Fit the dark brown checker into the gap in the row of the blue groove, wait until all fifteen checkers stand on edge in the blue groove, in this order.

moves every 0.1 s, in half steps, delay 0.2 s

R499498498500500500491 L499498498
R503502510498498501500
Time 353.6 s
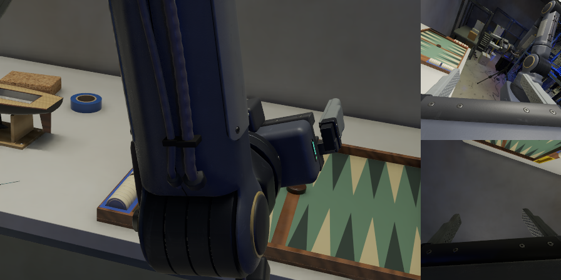C525 R523560392528507596410537524110e490480341 L392553438593507465471457414110e319489412

R510510528496496501483
R520520549494492502500
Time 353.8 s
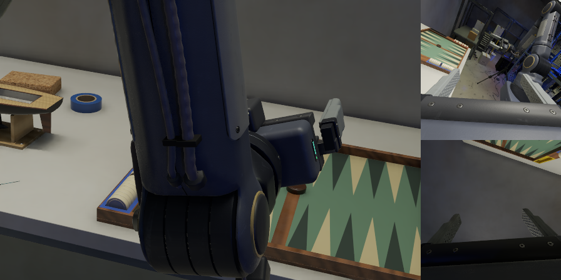C525 R523560392528508596410537523101e490480341 L392553438593507465471457414110e319489412

R527528569491488505491
R534536587487484506500
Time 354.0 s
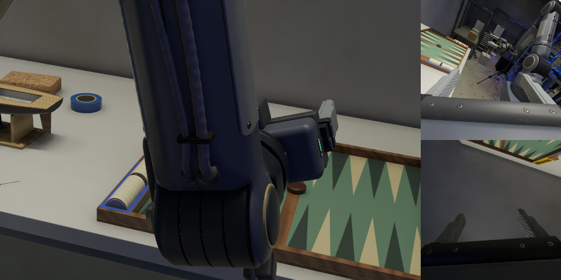C525 R526563400523511597409536518086e492481342 L392553438593507465471457414110e319489412

R537542597485482507492
R538546601484480509500
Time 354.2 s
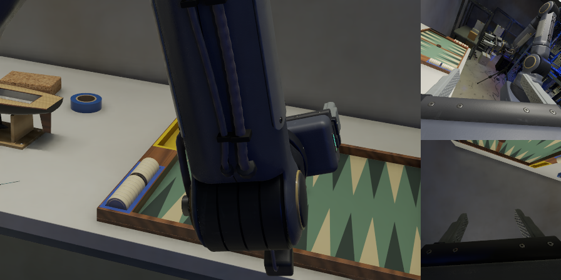C525 R529567407519515597407535512084e495483345 L392553438593507465471457414110e319489412

R537550602482480507491
R534552599482480507500
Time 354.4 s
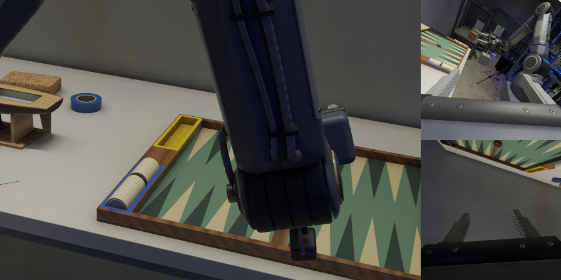C525 R534573421508522597405532501069e500487348 L393553438593507465471457414110e319489412

R534556602479478510491
R533562601476476509500
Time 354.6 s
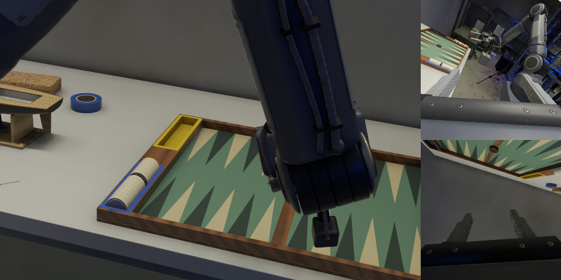C525 R538579432500529596405529491060e505492353 L392553438593507465471457414110e319489412

R529566593476474509492
R524574590475472511500 L497500497
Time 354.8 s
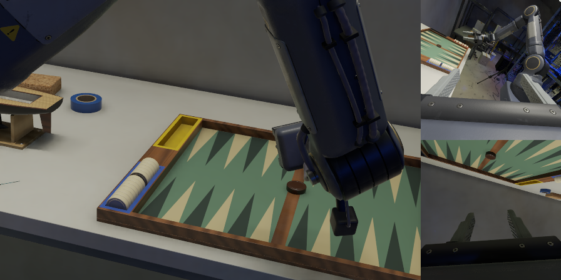C525 R542586443489537592405524480051e510499359 L393553438593507465471457414110e319489412

R518578587475470511500
R511580575473468512500
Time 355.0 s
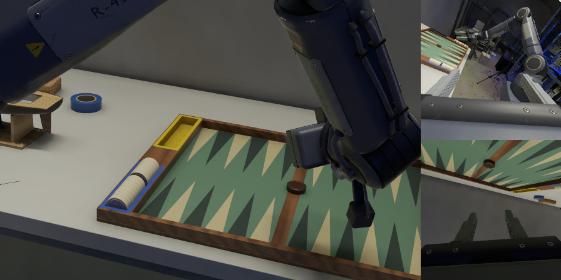C525 R544592451481542588406519470050e514508368 L393553438593507465471457414110e319489412

R503582560473468512500
R495568541478474508500
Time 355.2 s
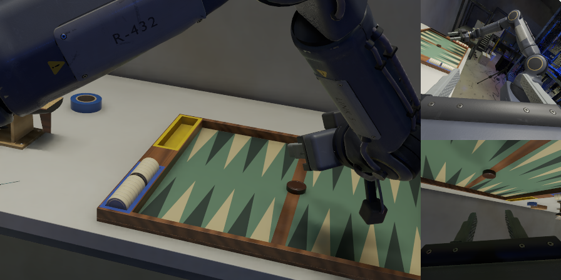C525 R545603461465551579412509454050e516520378 L393553438593507465471457414110e318489412

R491550523484482506500
R493528511490490503500
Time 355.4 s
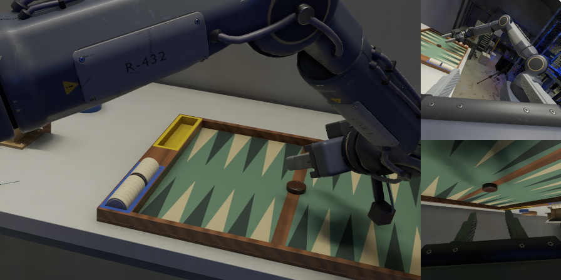C525 R545610465456555571416503446050e516532385 L393553438593507465471457414110e318489412

R497512503496496501500
hold
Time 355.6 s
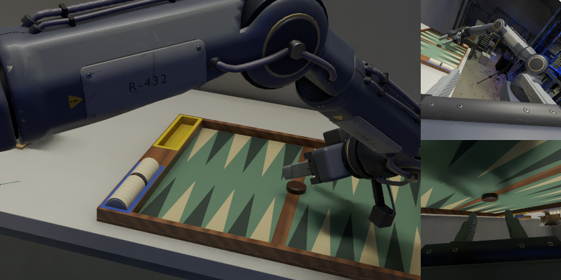C525 R544613466453557568418500443050e516538388 L393553438593507465471457414110e318489412

hold
hold
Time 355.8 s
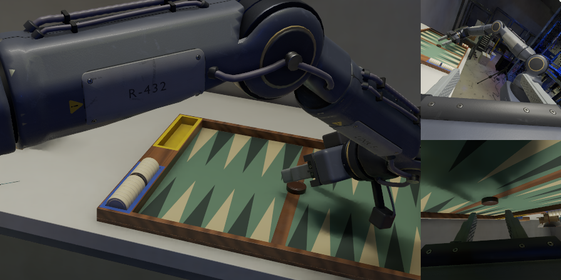C525 R544613466453557567418500443050e516539389 L392553438593507465471457414110e318489412

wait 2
R497494497
hold
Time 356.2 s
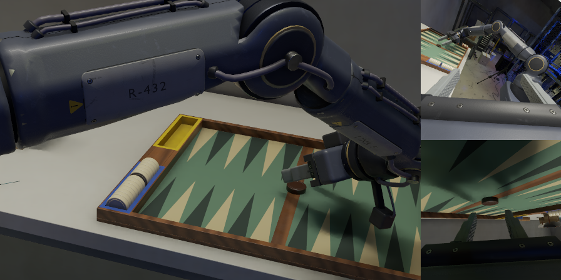C525 R544613466453557568418500443050e516539389 L393553438593507465471457414110e318489412

R497494497
hold
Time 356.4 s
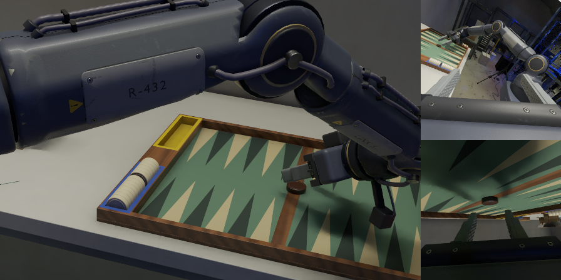C525 R544613466453557568418500443050e516538388 L393553438593507465471457414110e318489412

hold
R494510502
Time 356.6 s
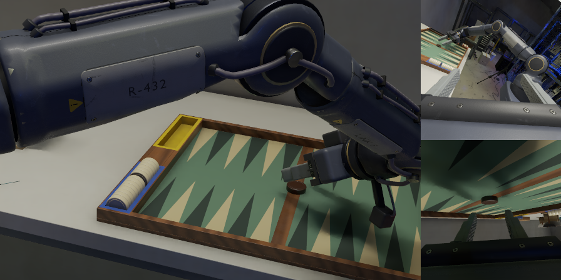C525 R544613466454557568418500443050e516538388 L393553438593507465471457414110e318489412

R492520506
R491524508
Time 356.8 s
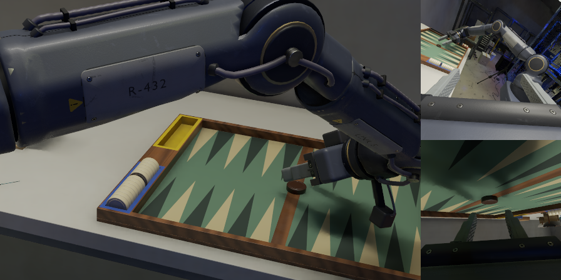C525 R544614466453557568418500443050e516539389 L393553438593507465471457414110e318489412

R494522505
R496518501
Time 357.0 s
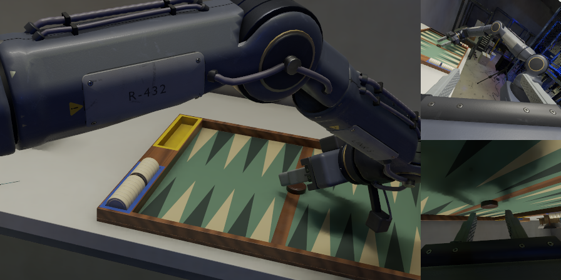C525 R543617467453557568418500443050e516541389 L393553438593507465471457414110e318489412

R499510498
hold
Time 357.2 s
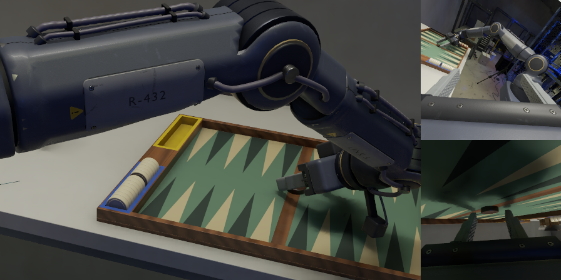C525 R543619467453557568418500443050e516543390 L393553438593507465471457414110e318489412

hold
R499498498500500500478
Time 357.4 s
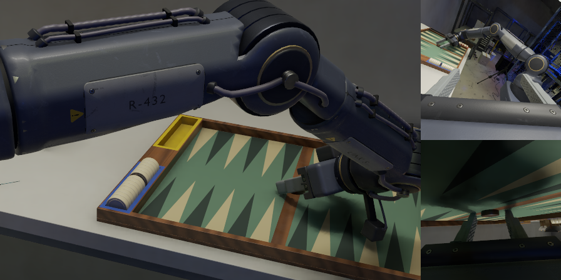C525 R543619467453557568418500443050e516544390 L393553438593507465471457414110e318489412

hold
hold
hold
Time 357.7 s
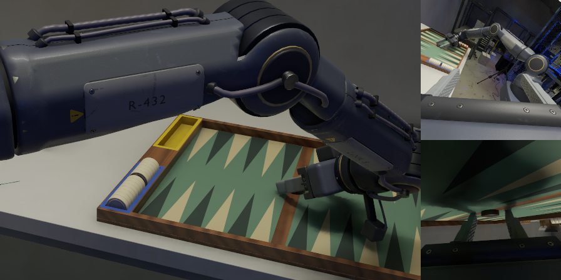C525 R543619467453557568418500443048e516544390 L393553438593507465471457414110e318489412

hold
hold
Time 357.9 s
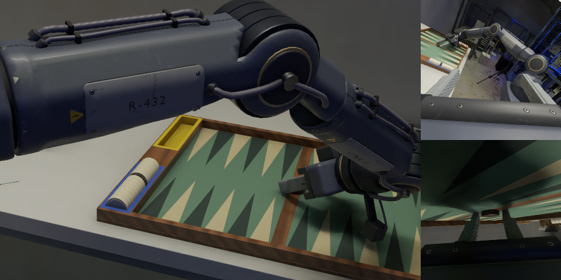C525 R543619467453557568418500443031e516544390 L393553438593507465471457414110e318489412

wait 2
R494486500500498497500
R490472498500494494500
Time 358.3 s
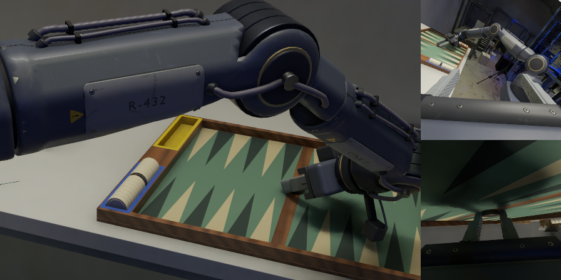C525 R543619467453557568418500443031e516544390 L393553438593507465471457414110e318489412

R486462496503484482500
R479464494505474469500
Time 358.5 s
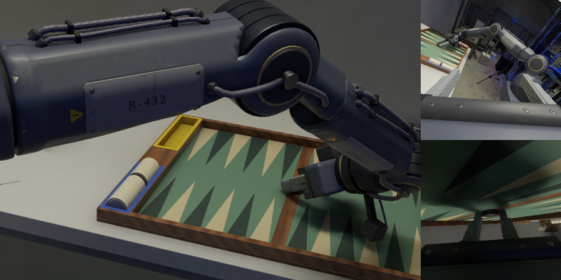C525 R542617467453558567419501442031e516541390 L393553438593507465471457415110e318489412

R468462493507464462500
R457462489508460457500
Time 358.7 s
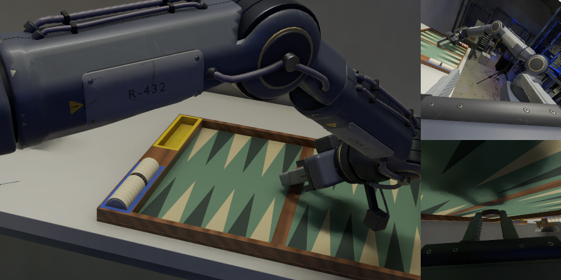C525 R540613467454562564425511435031e514534390 L393553438593507465471457414110e318489412

R450464487508458454500
R443468485508456454500
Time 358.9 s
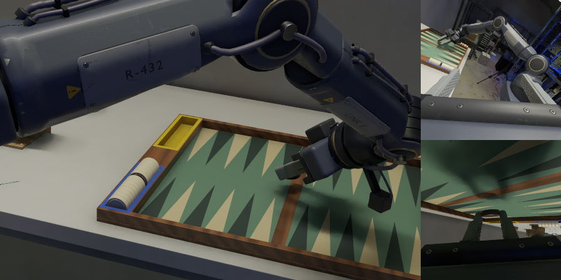C525 R538610466454565560435521427031e512526391 L393553438593507465471457415110e318489412

R436472483507456452500
R433474483507458455500
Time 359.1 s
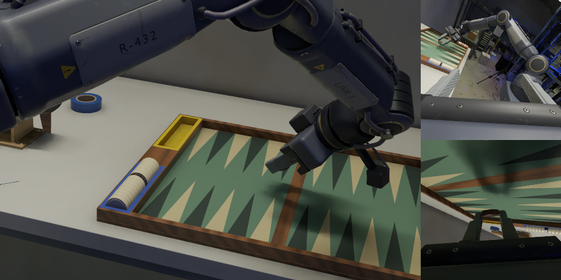C525 R530606465458573554457536417031e508517390 L393553438593507465471457415110e318489412

R431476483507458455500
R425480482508458454500
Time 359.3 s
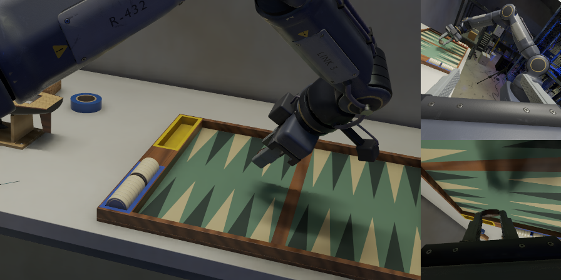C525 R525604464462577551472543414031e504508389 L393553438593507465471457415110e318489412

R425486482508458454500
R428490482507458455500
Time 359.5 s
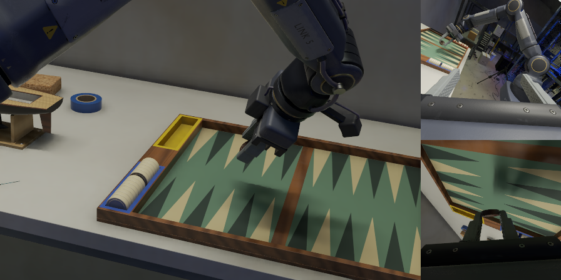C525 R515602461469583547499549413031e499500387 L392553438593507465471457415110e318489412

R428492482507458455500
R428496482507458455500
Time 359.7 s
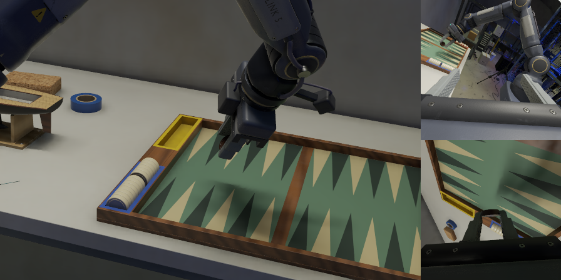C525 R508601460477586545521550416031e494494385 L392553438593507465471457415110e318489412

R432500484507458455500
R437502485508458454500
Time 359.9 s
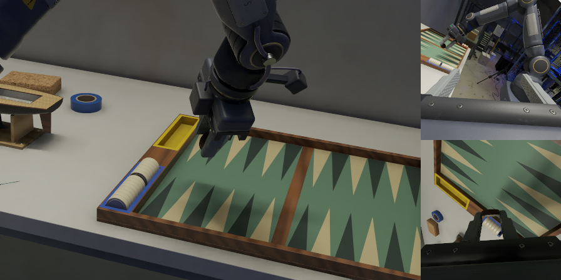C525 R500600458484588544543547422031e490489384 L392553438593507465471457415110e318489412

R440506485508456454500
R449510486508458457500
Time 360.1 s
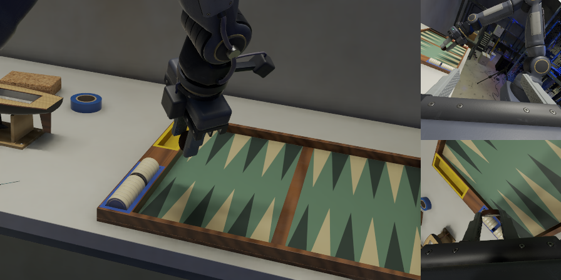C525 R495601457491589545557542429031e486486383 L392553438593507465471457415110e318489412

R454514489508458454500
R463516490508460454500
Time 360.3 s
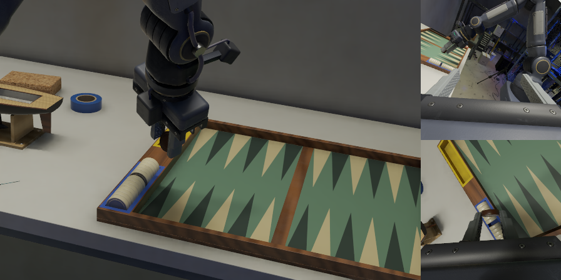C525 R489602455498588547574532442031e482484385 L392553438593507465471457415110e318489412

R472516492508464459500
R485516494506470466500
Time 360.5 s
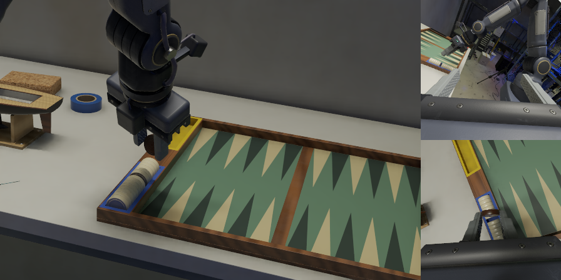C525 R483604454508586551589517459031e476484388 L392553438593507465471457415110e318489412

R492516496503480479500
R495514497502488487500
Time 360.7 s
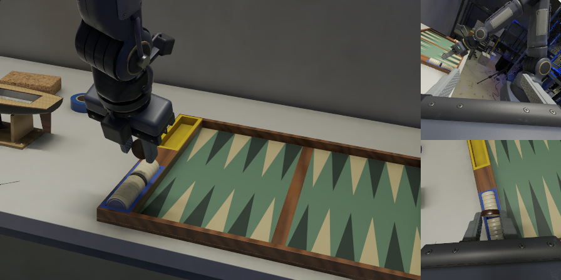C525 R482605454511584553594508467031e473484392 L392553438593507465471457415110e318489412

R499508496502494493500
hold
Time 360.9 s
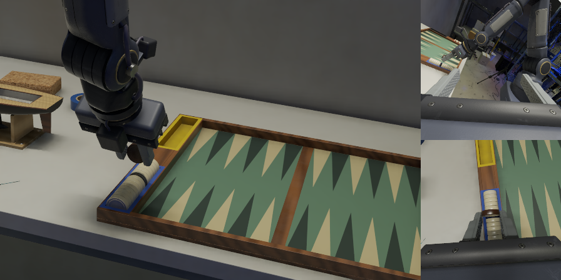C525 R481607454514582555597501475031e472485394 L392553438593507465471457414110e318489412

hold
hold
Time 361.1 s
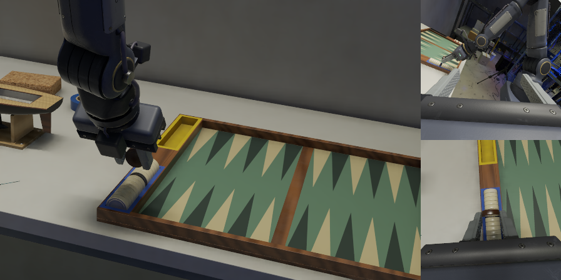C525 R481608453514582556597500476031e472486395 L392553438593507465471457414110e318489412

hold
R500500500
hold
R502500499
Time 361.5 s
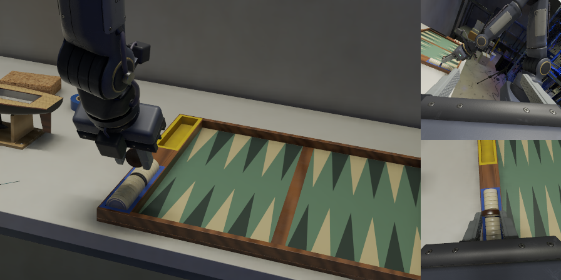C525 R481608454514582556597500475031e472486395 L392553438593507465471457414110e318489412

hold
hold
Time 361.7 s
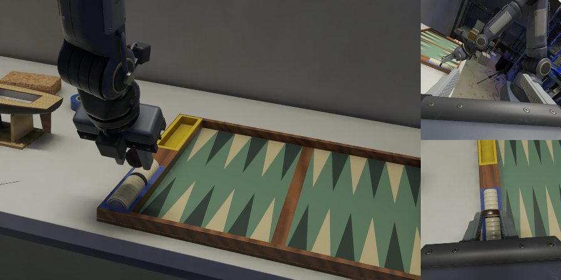C525 R481608454514582556597500475031e472486395 L392553438593507465471457414110e318489412

hold
R499506498500500500496
R502512499498500501509
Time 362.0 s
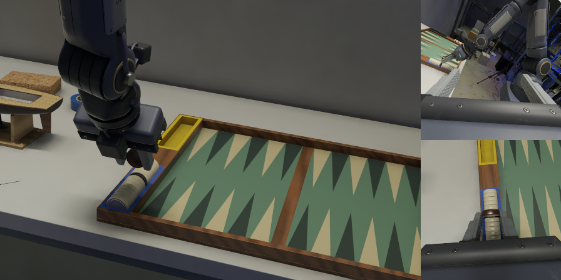C525 R481608454514582556597500475031e472486395 L392553438593507465471457414110e318489412

R502512499
R500508497
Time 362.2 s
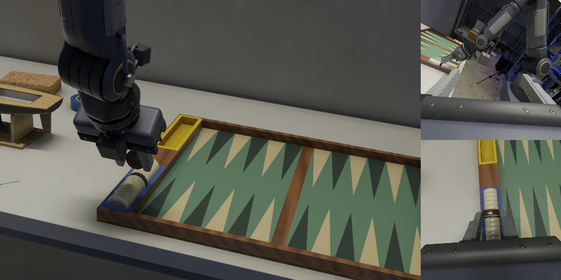C525 R481610454514582555597500475031e473487396 L392553438593507465471457414110e318489412

R499506498
R499508498
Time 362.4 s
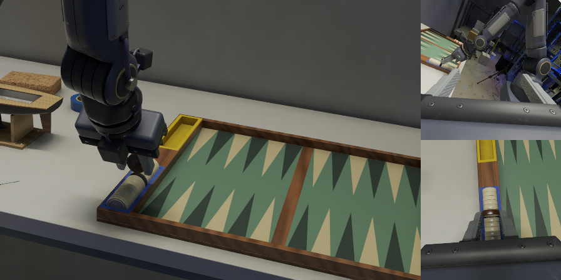C525 R481610454514582555597500475031e473488396 L392553438593507465471457414110e318489412

R499510498
R500514497
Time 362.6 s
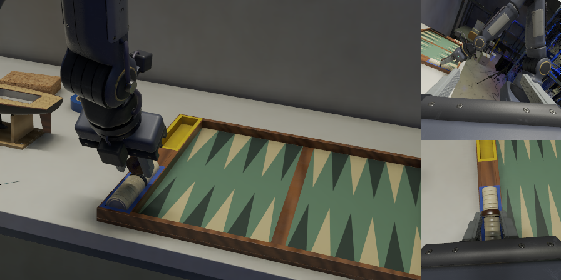C525 R481612454514582555597500475031e473488397 L392553438593507465471457414110e318489412

R500514497
R500512497
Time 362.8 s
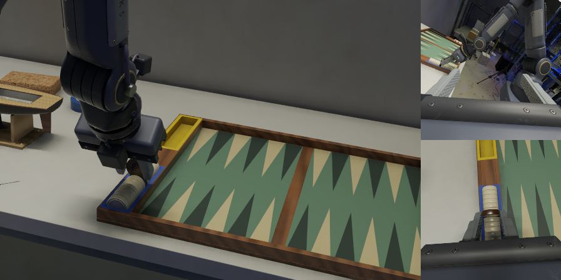C525 R481614454514582555597500475031e474490398 L392553438593507465471457414110e318489412

R499508498
R499504498
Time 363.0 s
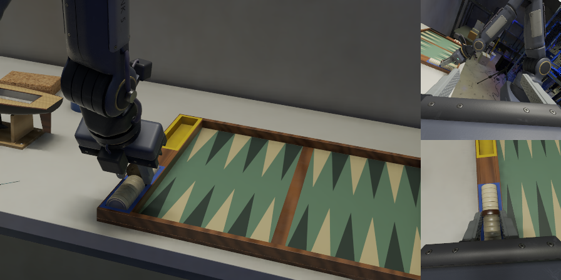C525 R481615454514582555597500475031e474491399 L392553438593507465471457414110e318489412

hold
R502500499
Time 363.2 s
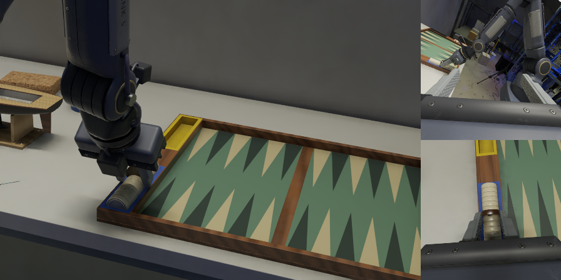C525 R481615454514582555597500475031e474491400 L392553438593507465471457414110e318489412

hold
hold
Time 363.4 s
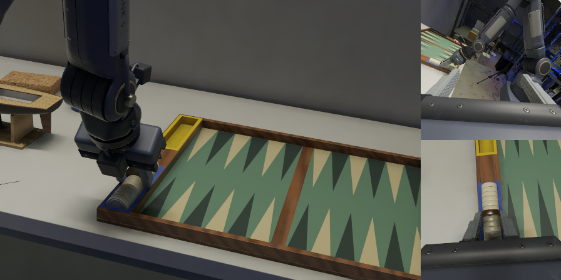C525 R481615454514582555597500475031e475491400 L392553438593507465471457414110e318489412

R499498498500500500513
hold
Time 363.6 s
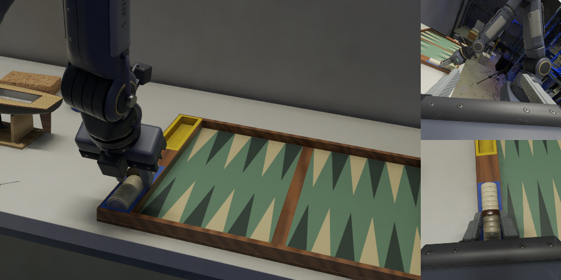C525 R481615454514582555597500475031e475492400 L392553438593507465471457414110e318489412

hold
hold
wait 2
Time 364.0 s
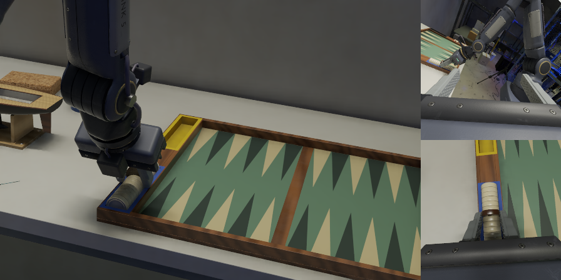C525 R481615454514582555597500475044e475491400 L392553438593507465471457414110e318489412

hold
R499488496497500500500
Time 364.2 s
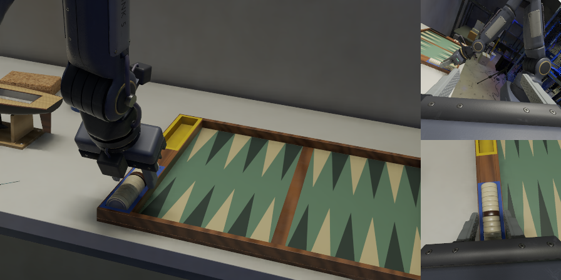C525 R481615454514582555597500475044e474491400 L392553438593507465471457414110e318489412

R498474491494500500500
R496452480491500502500
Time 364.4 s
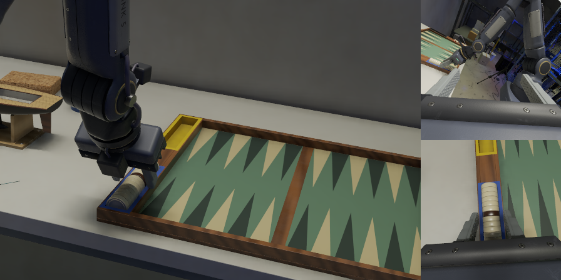C525 R481615454514583554597500475044e474491399 L392553438593507465471457415110e318489412

R491432468487500503500
R491424461485500504500
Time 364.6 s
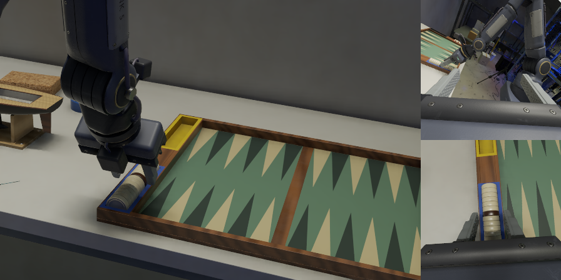C525 R481610452513585552597500475044e471486395 L392553438593507465471457415110e318489412

R488428458485500504500
R489444462487500503500
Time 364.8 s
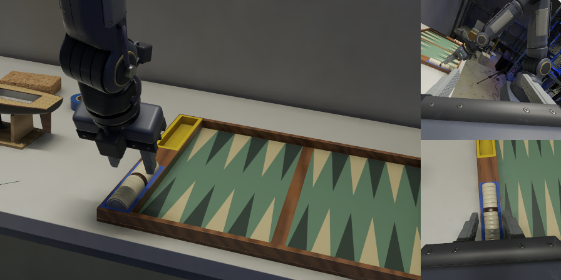C525 R480601448512587547597500475044e467479387 L392553438593507465471457415110e318489412

R492458472491500502500
R497476484
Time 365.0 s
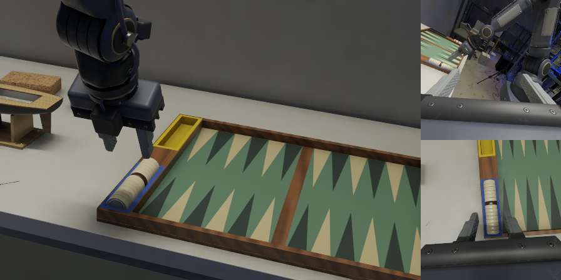C525 R479596444511589544597500476044e462474381 L392553438593507465471457415110e318489412

R499492493497500500500
hold
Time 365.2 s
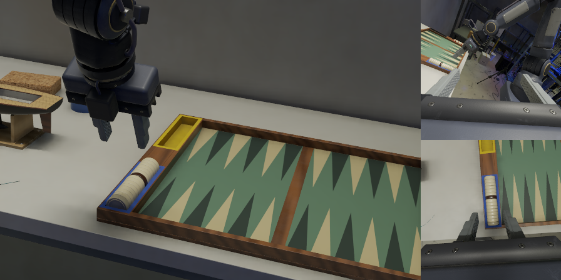C525 R478592442510590542597500476044e460473378 L392553438593507465471457415110e318489412

hold
hold
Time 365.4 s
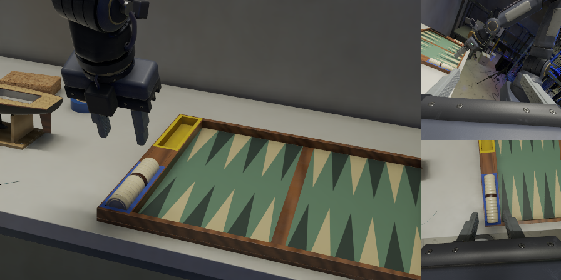C525 R478592442510591541597500476044e460473378 L392553438593507465471457415110e318489412

hold
hold
